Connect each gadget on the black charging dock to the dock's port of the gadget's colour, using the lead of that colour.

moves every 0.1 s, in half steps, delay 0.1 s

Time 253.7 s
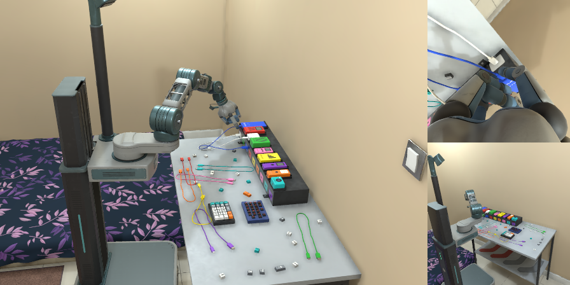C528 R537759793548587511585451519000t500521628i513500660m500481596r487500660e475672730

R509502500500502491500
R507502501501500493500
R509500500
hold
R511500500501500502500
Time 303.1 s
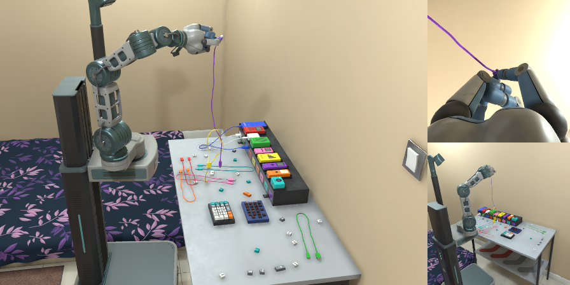C528 R506610667576517562513401511000t500521628i509500653m500481596r491500653e404632631

R504464505505500496500
R504464505506500493500
R503464503506500493500
R504464500504500494500
R508464494504504494500
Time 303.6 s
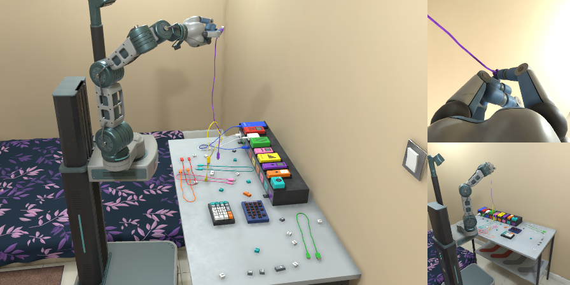C528 R506601668577512563509401507000t500521628i509500653m500481596r491500653e407632630

R509464487506508493500
R511464480506512493500
R515466471506516493500
R519470465506518493500
R518474463505518491500
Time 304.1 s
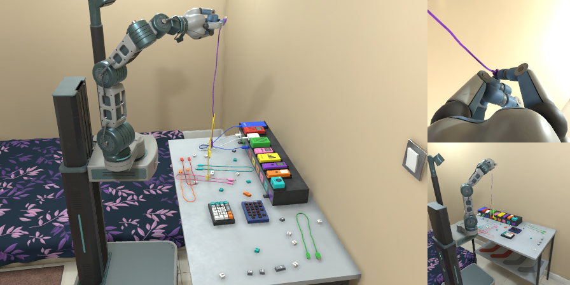C528 R510591663583504555503400502000t500521628i509500653m500481596r491500653e409632630

R515480456504520494500
R516484449501524497500
R513490441500526500500
R514496439500528500500
R512500435502528499500
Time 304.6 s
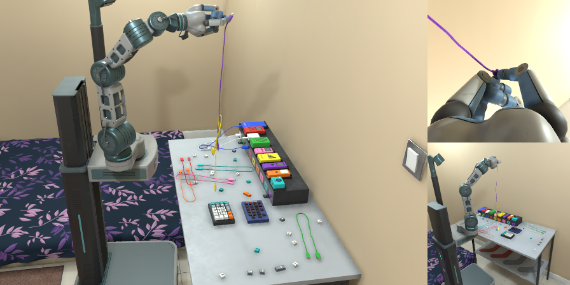C528 R515587649593500538500400500000t500521628i509500653m500481596r491500653e406632632

R511500436500528500500e477502508
R511500436500528500500
R511500436500528500500
R513500437500528500500
R513500437500528500500
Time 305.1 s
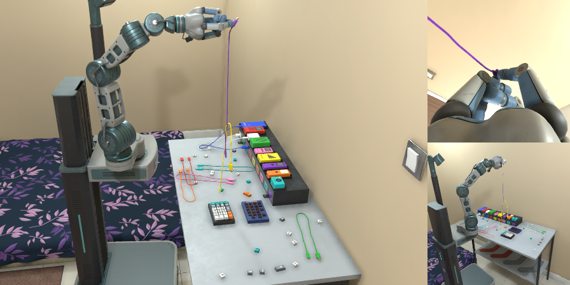C528 R518587631599500513500400500000t500521628i509500653m500481596r491500653e403633634

R510500439500526500500
R509500441500524500500
R508500446500522500500
R507500448500522500500
R506500449500520500500
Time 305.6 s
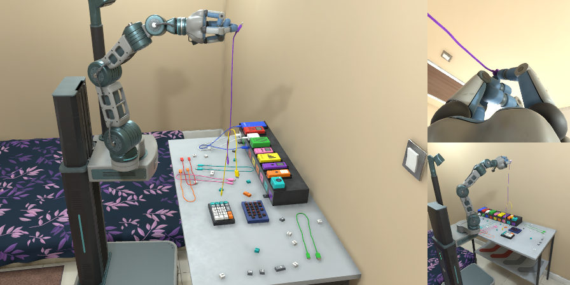C528 R520587615600500492500400500000t500521628i509500653m500481596r491500653e404633636

R506500449500520500500
R505500447500520500500
R507500447500520500500
R505502447499520498500
R506502449499520498500
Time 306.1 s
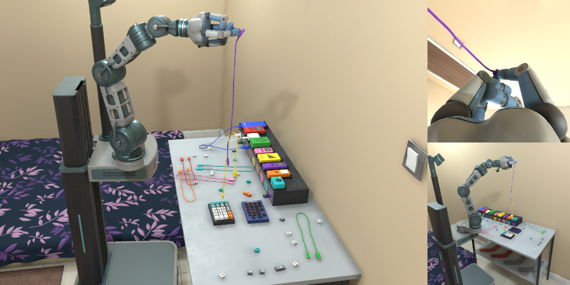C528 R522587601597500474500400500000t500521628i509500653m500481596r491500653e408634638

R506502449500520500500e518500501
R506504449500520500500
R502510455500518500500
R501514464500516500500
R500518476501512502500
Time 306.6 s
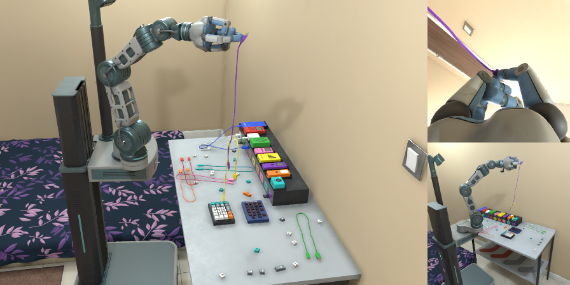C528 R523589587591500458500400500000t500521628i509500653m500481596r491500653e412634639

R498520481503508501500
R496522486503506501500
R497522488501506502500
R498524490502506504500
R498524490502506504500
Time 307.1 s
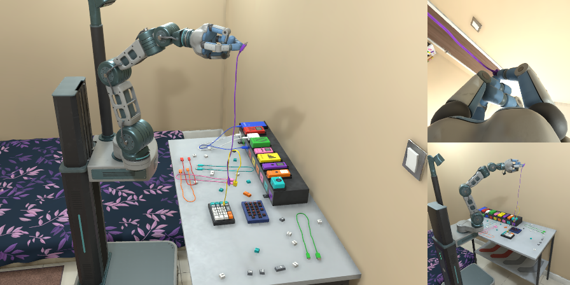C528 R522595583588502452501400499000t500521628i509500653m500481596r491500653e411634641

R496524491501506502500
R497522493501506502500
R498522495502504504500
R498522495502504504500
R498522495502504504500
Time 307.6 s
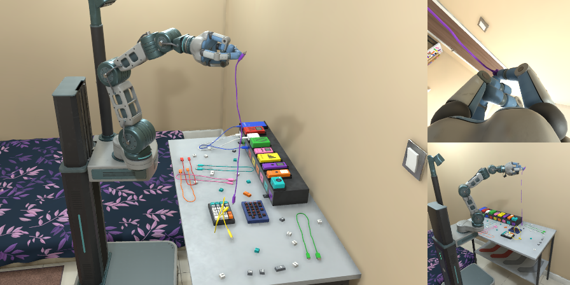C528 R521601581585504448504400498000t500521628i509500653m500481596r491500653e410635642

R499520498502504504500
hold
hold
hold
R500500500
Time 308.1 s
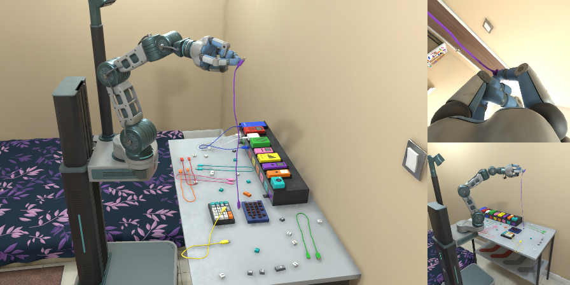C528 R521604580584506446506400497000t500521628i509500653m500481596r491500653e410636643

hold
hold
hold
hold
hold
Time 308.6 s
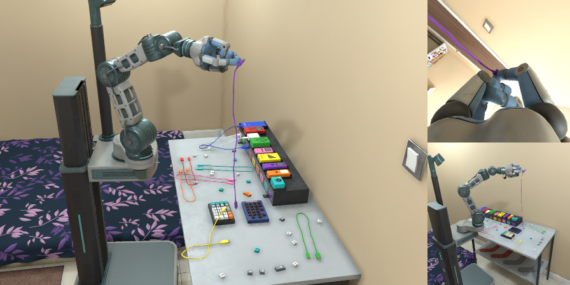C528 R521605580584507446506400497000t500521628i509500653m500481596r491500653e410636643

hold
hold
hold
hold
hold
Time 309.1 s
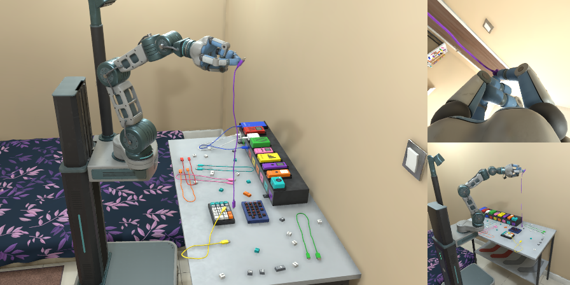C528 R521604580584507446506400497000t500521628i509500653m500481596r491500653e410636643

hold
hold
hold
hold
hold
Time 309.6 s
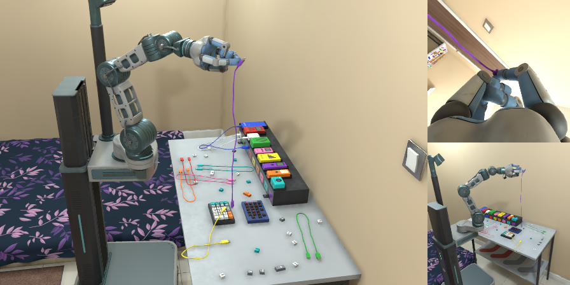C528 R521604580584507446506400497000t500521628i509500653m500481596r491500653e410636643

hold
hold
hold
hold
hold
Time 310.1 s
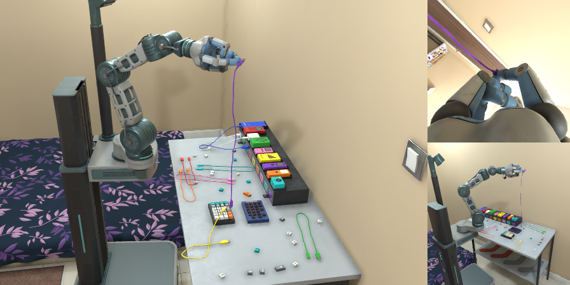C528 R521604580584507446506400497000t500521628i509500653m500481596r491500653e410636643

hold
hold
hold
hold
hold
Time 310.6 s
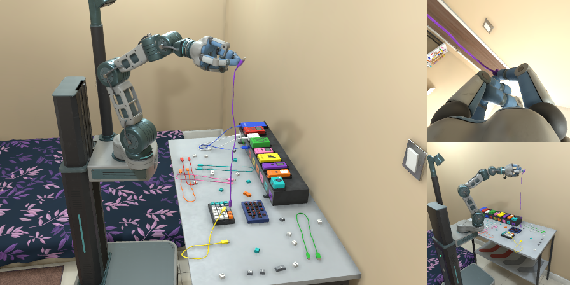C528 R521604580584507446506400497000t500521628i509500653m500481596r491500653e410636643

hold
hold
hold
hold
hold
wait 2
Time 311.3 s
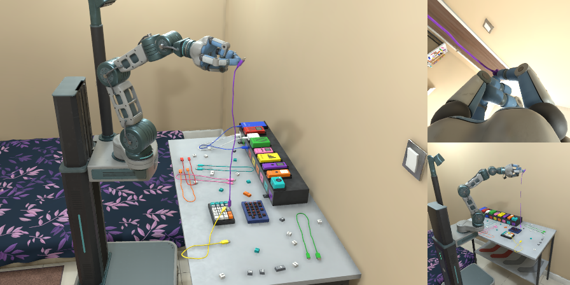C528 R521604580584507446506400497000t500521628i509500653m500481596r491500653e410636643

hold
R538506487
R571510477500502500500
R571516477
R544514487500504500500
R526512490
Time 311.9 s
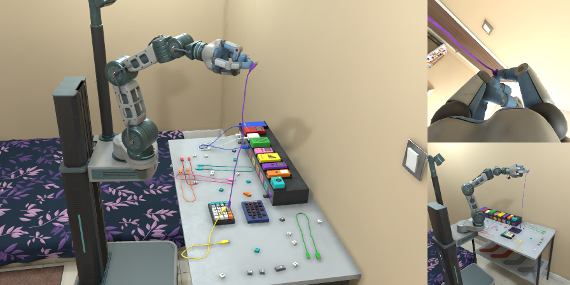C528 R533607576584507445506400496000t500521628i509500653m500481596r491500653e420633640

R533514491
R542518490500502500500
R543518487
R545518488500502500500
R547520488500502500500
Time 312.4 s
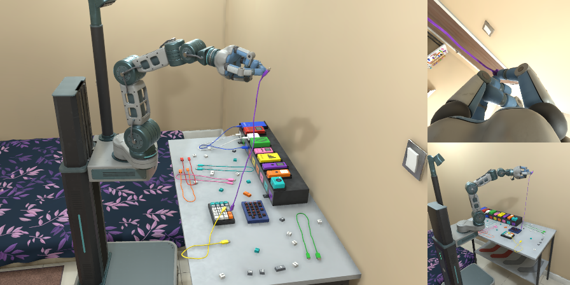C528 R542611573582507444506400496000t500521628i509500653m500481596r491500653e429632638

R549520487
R547520488
R547522488
R546522490
R546522490500502500500
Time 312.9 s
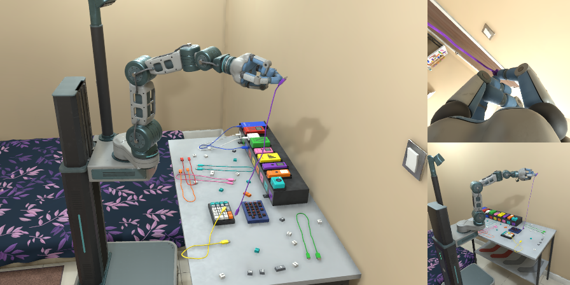C528 R555617569582507443506400496000t500521628i509500653m500481596r491500653e441632636

R542522490
R540524491
R536522492501500502500
R534524493
R532524494e525506487
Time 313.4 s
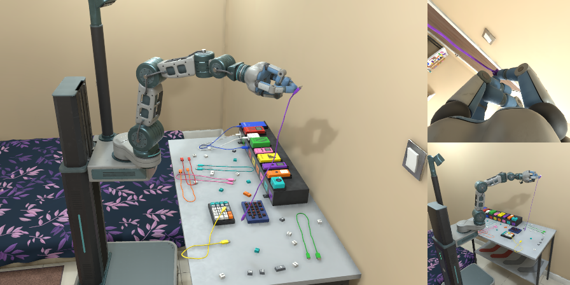C528 R566623567581508442507400495000t500521628i509500653m500481596r491500653e450633634

R528526494
R524524494
R520522495
R518520496
R514522496
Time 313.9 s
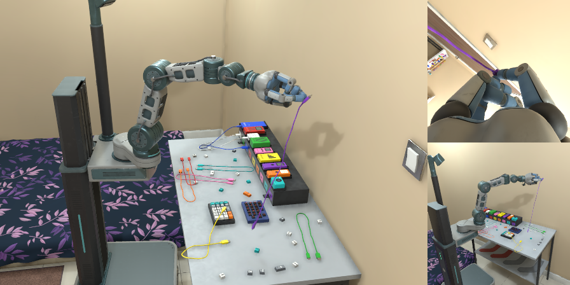C528 R573629565581509442507400495000t500521628i509500653m500481596r491500653e455635631

R512522497
R508522499
R506518499
R504512498
hold
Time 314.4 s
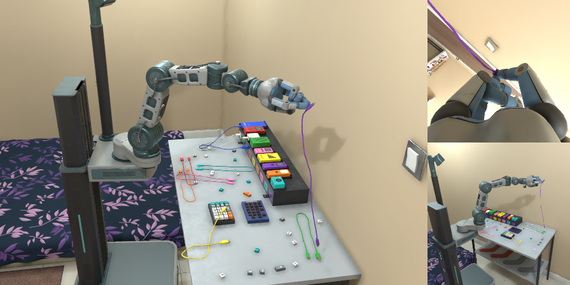C528 R576635565581509442507400495000t500521628i509500653m500481596r491500653e457635631

hold
hold
hold
hold
hold
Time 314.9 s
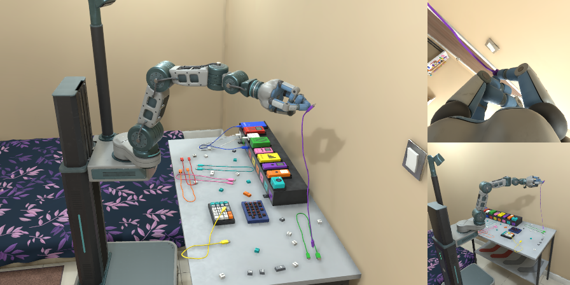C528 R576635565581509442507400495000t500521628i509500653m500481596r491500653e457635631

hold
hold
hold
hold
hold
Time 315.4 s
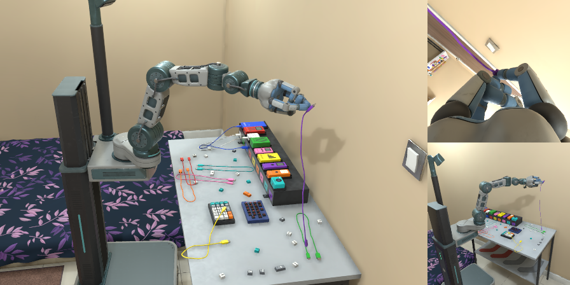C528 R576635565581508442507400495000t500521628i509500653m500481596r491500653e457635631

hold
hold
hold
hold
hold
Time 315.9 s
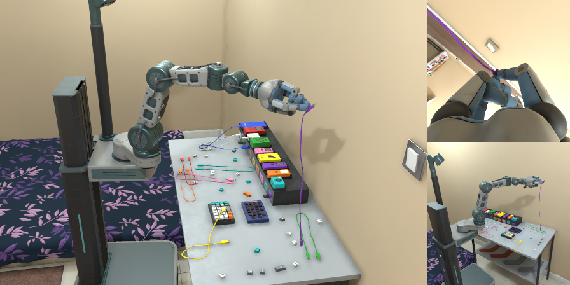C528 R576635565581508442507400495000t500521628i509500653m500481596r491500653e457635631

hold
hold
hold
hold
hold
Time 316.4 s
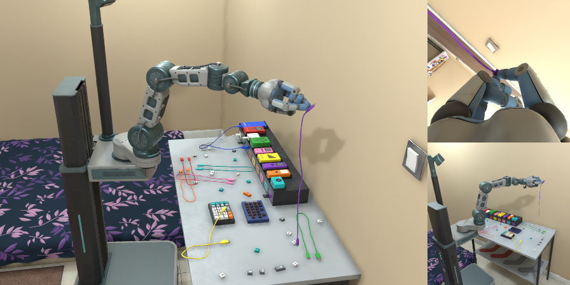C528 R576635565581508442507400495000t500521628i509500653m500481596r491500653e457635631

hold
hold
hold
hold
hold
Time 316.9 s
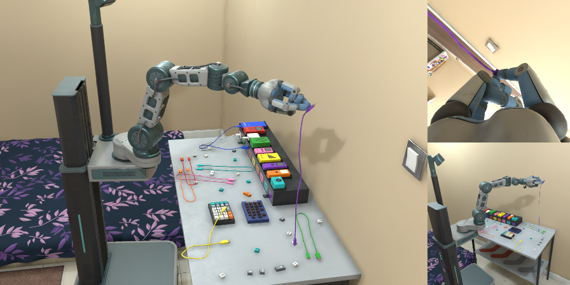C528 R576635565581508442507400495000t500521628i509500653m500481596r491500653e457635631

hold
hold
hold
hold
hold
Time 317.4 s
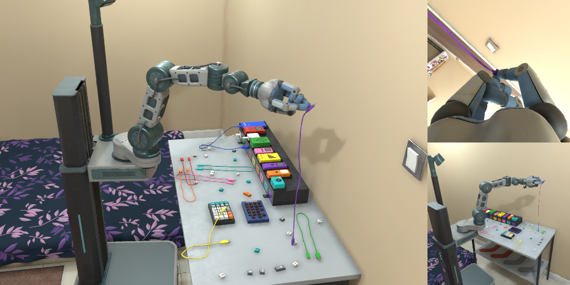C528 R576635565581508442507400495000t500521628i509500653m500481596r491500653e457635631

hold
hold
hold
hold
hold
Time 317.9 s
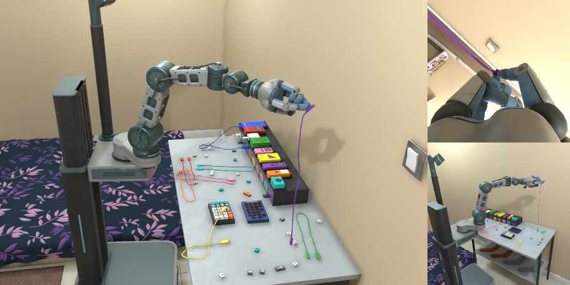C528 R576635565581508442507400495000t500521628i509500653m500481596r491500653e457635631

hold
hold
hold
hold
hold
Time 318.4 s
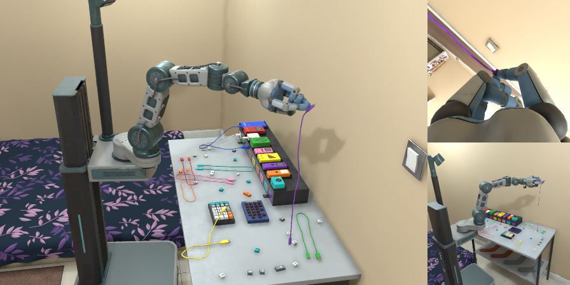C528 R576635565581508442507400495000t500521628i509500653m500481596r491500653e457635631

hold
hold
hold
hold
hold
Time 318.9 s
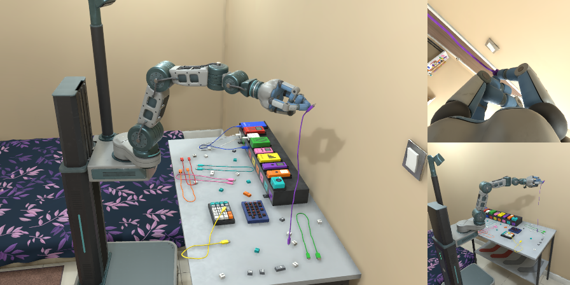C528 R576635565581508442507400495000t500521628i509500653m500481596r491500653e457635631

hold
hold
hold
hold
hold
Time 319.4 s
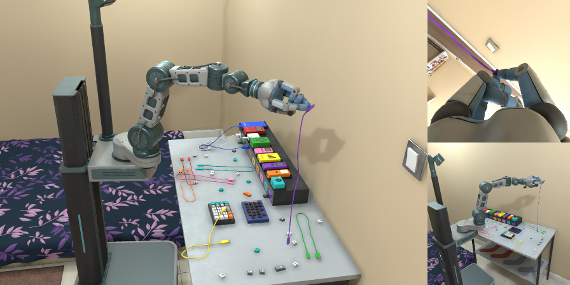C528 R576635565581508442507400495000t500521628i509500653m500481596r491500653e457635631

hold
R500502500
R498512501
R498522501
R498526501503502501500
R498526501
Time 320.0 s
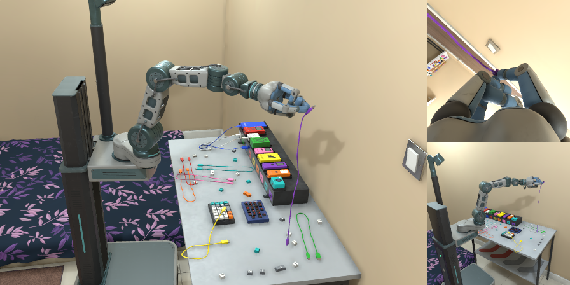C528 R575638565581509442507400495000t500521628i509500653m500481596r491500653e457635631

R499528503501500502500
R495526502
R489530505502496504500
R484532507505492506500
R478534510506490508500
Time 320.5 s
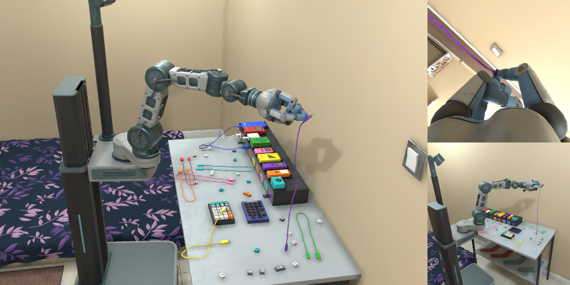C528 R574646566582511444509401494000t500521628i509500653m500481596r491500653e454634631

R474536512506488508500
R473538514506488508500
R470538511504488509500
R471538513504486509500
R471536513504486509500
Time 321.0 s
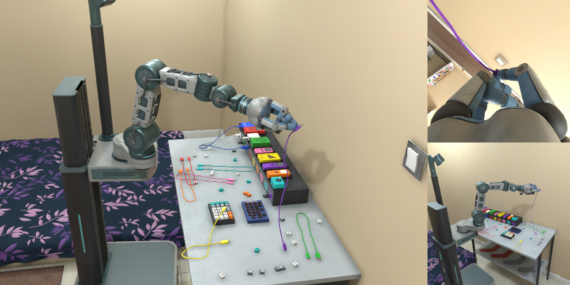C528 R567656569586520453518402491000t500521628i509500653m500481596r491500653e445633629

R468540517505484511500
R463544519506482513500
R457546522507480515500
R456548524507478515500
R457548526505478515500
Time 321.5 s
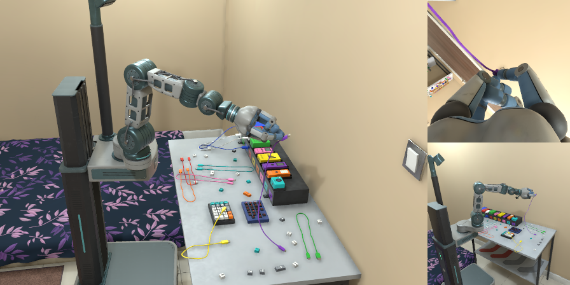C528 R557668575589531468530405490000t500521628i509500653m500481596r491500653e435632627

R457550526505478515500
R460550527504478514500
R460550527502476514500
R461550531503474516500
R462550533503474516500
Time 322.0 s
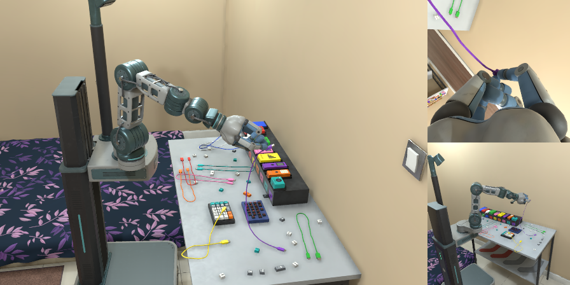C528 R546681583589544488544410495000t500521628i509500653m500481596r491500653e429632624

R463550534501470517500
R464550538500468515500
R466552537498468516500
R468552541498466516500
R471552542498466516500
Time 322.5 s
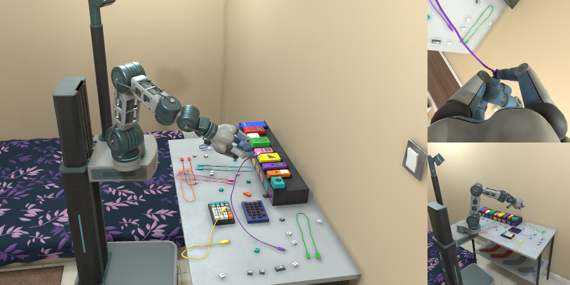C528 R537694592583555509555416506000t500521628i509500653m500481596r491500653e428633620

R472552541497466517500e510512474
R474552545496466515500
R478552547495466513500
R482552548495464513500
R484552551493462514500
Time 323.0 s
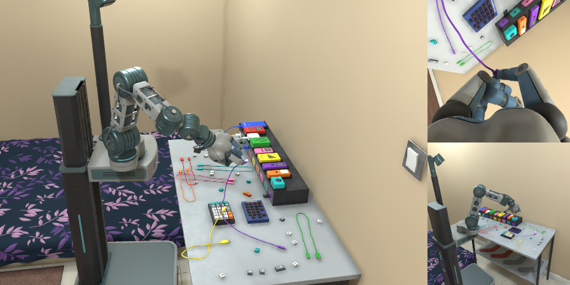C528 R529709606567567532560426530000t500521628i509500653m500481596r491500653e433636614

R485552550492462512500
R488550551492462510500
R491550552492462510500
R491552552492462510500
R492552554491462509500
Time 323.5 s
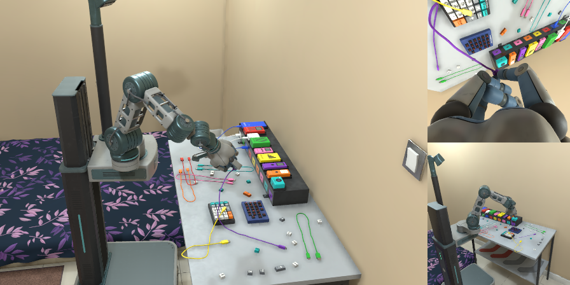C528 R525723620545576547552435555000t500521628i509500653m500481596r491500653e443640611

R492552554490462507500
R490550551490464507500
R492548550494464505500
R493548547495464502500
R495548546495464502500
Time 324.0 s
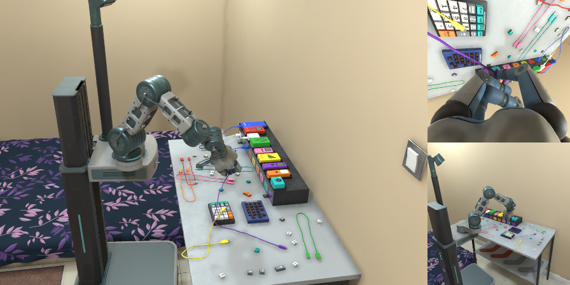C528 R522737634524582553533442575000t500521628i509500653m500481596r491500653e455644613

R493548547495464502500
R493548547496464502500
R494548545496464500500
R494548545496466500500
R493544543496470500500
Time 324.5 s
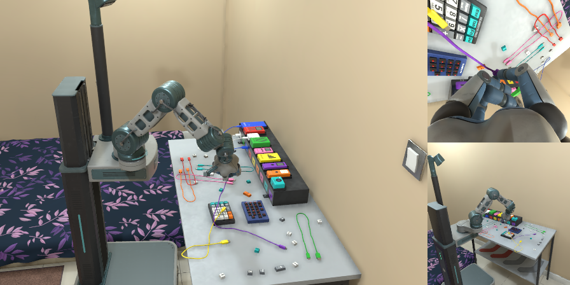C528 R519750646504584554506446584000t500521628i509500653m500481596r491500653e467650616

R495538537497476499500
R494534531498480501500
R494534531498482501500
R494534531500484500500
R493532529500484500500
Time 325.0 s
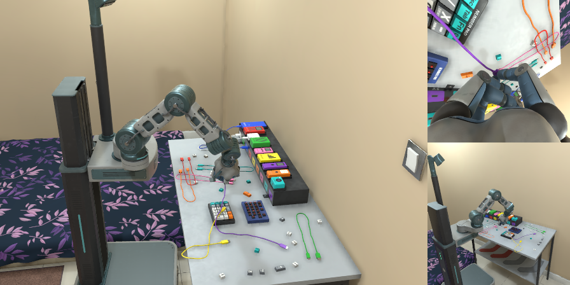C528 R517761656493585552489447584000t500521628i509500653m500481596r491500653e476655621

R494530525500486500500e517522512
R497526523499488498500
R497516512
R500504504500498500500
R500500500
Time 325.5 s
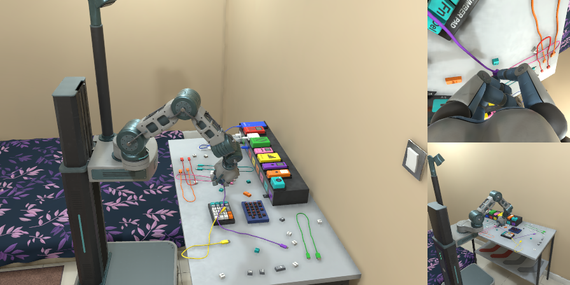C528 R516767661488585551480447583000t500521628i509500653m500481596r491500653e479659623

hold
hold
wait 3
R495492509500510500500
R491486515500520500500
R491494515500516500500
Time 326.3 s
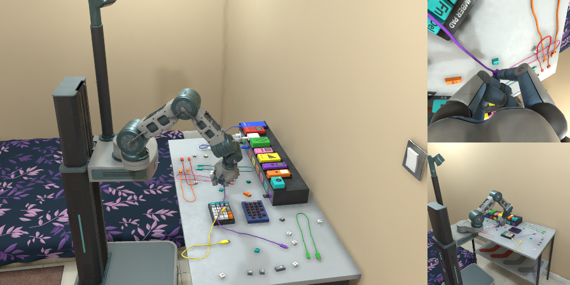C528 R516766662490585552485447583000t500521628i509500653m500481596r491500653e477657624

R495508509500508500500
R500518504
R501520502
R501522502
R500522500
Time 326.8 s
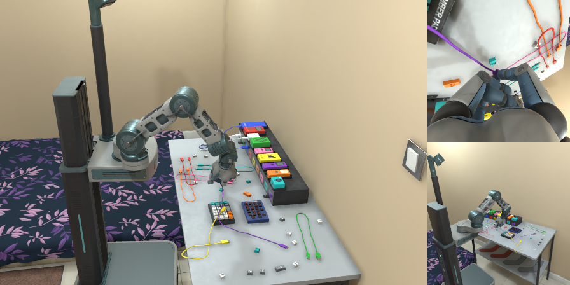C528 R515769664493585552489447584000t500521628i509500653m500481596r491500653e478658624

R500520500
R500520500
R500520500
R500518500
R500510500
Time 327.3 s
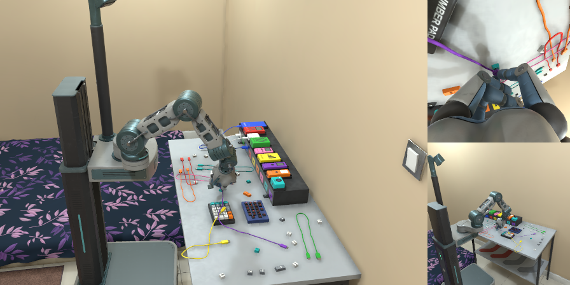C528 R515775664493585552489447584000t500521628i509500653m500481596r491500653e481662624

hold
hold
Ri503500499r497500499
Ri508500500r492500500
hold
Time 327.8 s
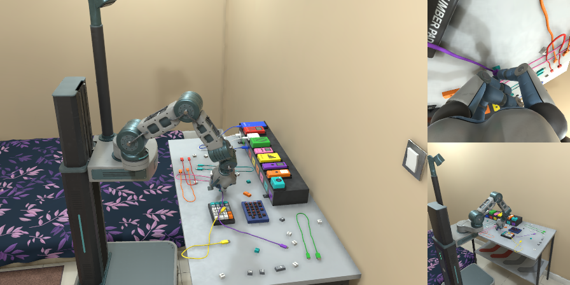C528 R515775664493585552489447584000t500521628i509500652m500481596r491500652e481662624

Ri508500499r492500499
Ri509500501r491500501
Ri505500503r495500503
Ri502500504r498500504
Ri498500503r502500503
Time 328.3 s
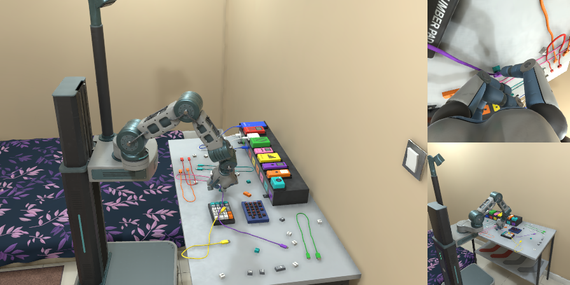C528 R515775664493585552489447584000t500521628i521500654m500481596r479500654e481662624

Ri499500503r501500503
hold
hold
hold
R500500500490500498500
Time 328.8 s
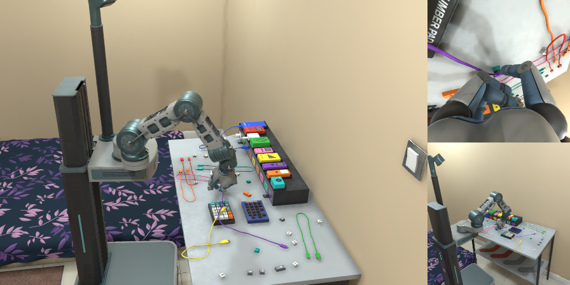C528 R515775664493585552489447584000t500521628i520500658m500481596r480500657e481662624

R501498502479498496500
R500498504472496497500
R502500504472498497500
R501500502474498496500
R499500503476498495500
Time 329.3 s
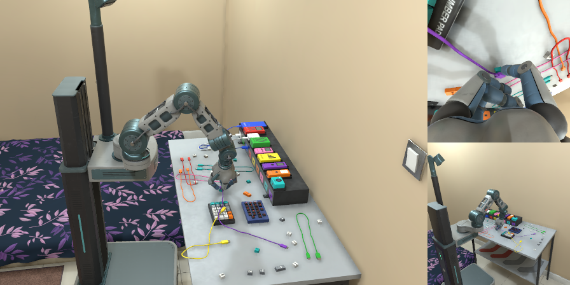C528 R515775664495594533486467593000t500521628i520500658m500481596r480500658e478656634

R499500503484498498500
hold
hold
hold
Ri492500500r508500500
hold
